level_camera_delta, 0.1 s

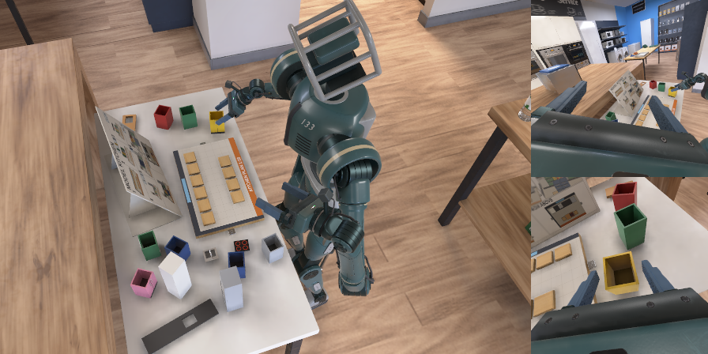R -171 1325 1319, -76 64 -8, -10 0 99, 76. L 39 904 623, -80 7 59, 56 43 71, 110. Base. Camera 1411, 2 80 60, 100 -2 0

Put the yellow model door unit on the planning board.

R491515499500500500500 L500500500 B500500500
